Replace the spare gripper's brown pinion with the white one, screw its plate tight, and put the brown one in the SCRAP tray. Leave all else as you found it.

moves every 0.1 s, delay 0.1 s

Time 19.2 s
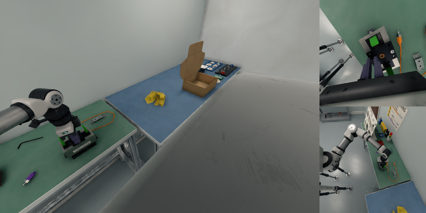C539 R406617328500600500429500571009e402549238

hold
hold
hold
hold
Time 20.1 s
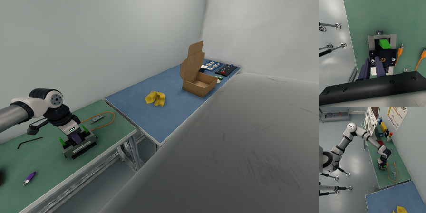C539 R406617328500600500427500568016e402550238

R500500500500560500500
R500500499500561500500
R500500500500561500500
R499501500500561500500
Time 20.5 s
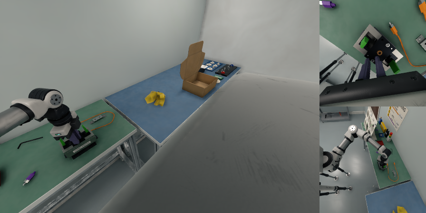C539 R406617328500600500491500600016e400555237

R500500501500561500500
R500500500500560500500
R500500500500560500500
R500500500500560500500e497514501
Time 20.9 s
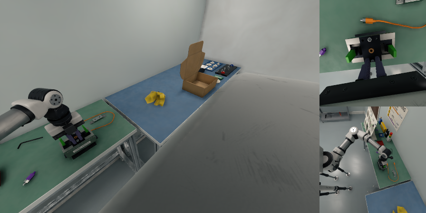C539 R406617328500600500568500574016e399561237

R500500500500561500500
R500500500500561500500
R501500500500561500500
R500500500500560500500
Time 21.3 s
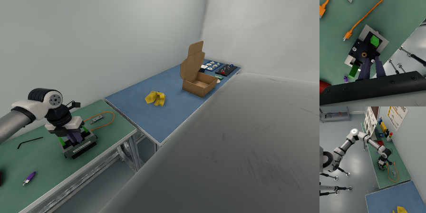C539 R406617328500600500600500499016e398566238

R500501500500560500500
R500500500500561500500
R500500500500561500500
R500500500500561500500
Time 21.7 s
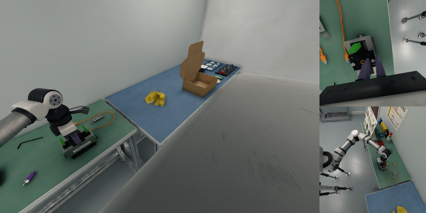C539 R406617328500600500558500418016e397570238

R500500500500560500500
R500500500500560500500e499510503
R501500500500561500500
R500501501500561500500e500500501
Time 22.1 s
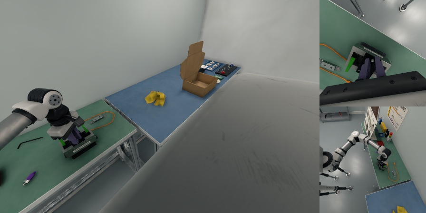C539 R406617328500600500479500402016e396574239

R500500500500560500500e501490500
R500500500500560500500
R500500500500557500500
R500500500500538500500
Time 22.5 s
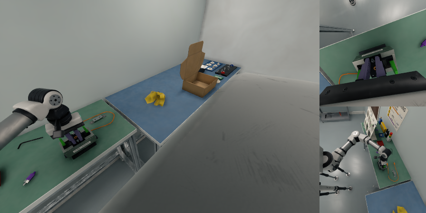C539 R406617328500600500419500441016e397572239

hold
hold
R500500500500500500484
hold
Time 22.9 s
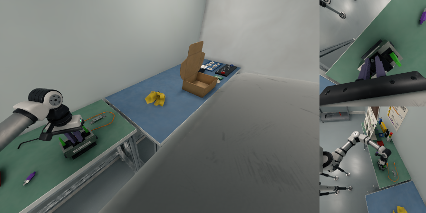C539 R406617328500600500404500472016e397573239

hold
hold
hold
hold
R500500500500496500500
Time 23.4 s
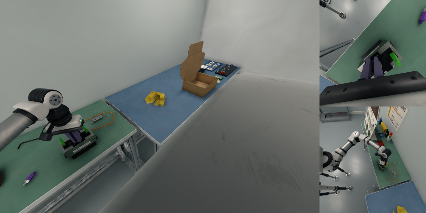C539 R406617328500600500404500472009e397573239

R500500500500477500500
R500500500500455500500
R500500500500442500500
R500500500500440500500
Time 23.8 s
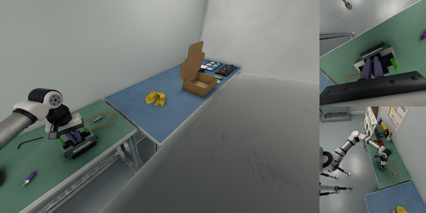C539 R406617328500600500430500429009e397571238

R500500500500440500500
R500500500500439500500
R500500500499439500500
R500500500499439500500
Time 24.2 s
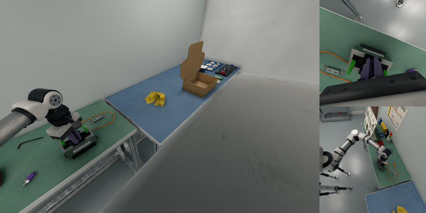C539 R406617328500600501496501400009e397568238

R500500500500440500500
R500500500500439500500
R500500500500439500500
R500500500500439500500
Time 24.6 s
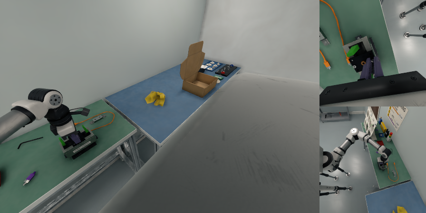C539 R406617328500600500572500430009e398564238

R500500500500440500500
R500500500500440500500
R500500500500439500500
R500500500499439500500e504487501
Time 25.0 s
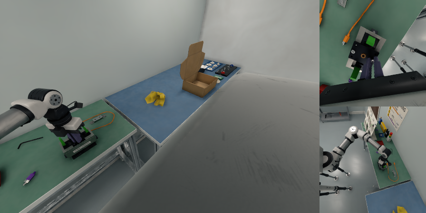C539 R406617328500600501599500517009e400557237

R500500500499439500500
R500500500499440500500
R500500500500440501500e500499500
R500500500500440501500
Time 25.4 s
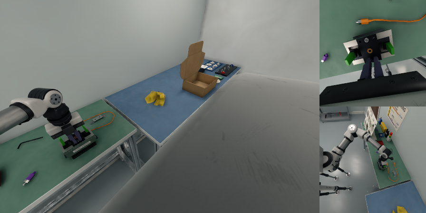C539 R406617328500600500554500584009e401552238

R500500500500439500500e501497500
R500500500500439500500e500501501
R500500500500439500500e499504500
R500500500500439500500
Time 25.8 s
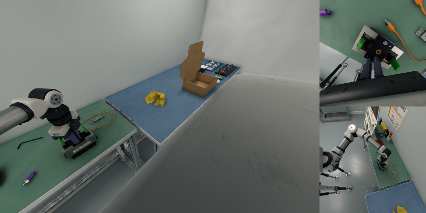C539 R406617328500600500473500596009e401553237

R500500499500439500500
R500500499500443500510
R500500499500463500507
R500500499499485500500
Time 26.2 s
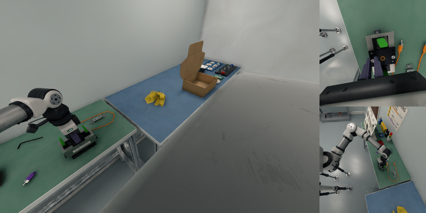C539 R406617328500600501416500554009e403547238

hold
R500500500500500500500
hold
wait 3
R500500501500523500500
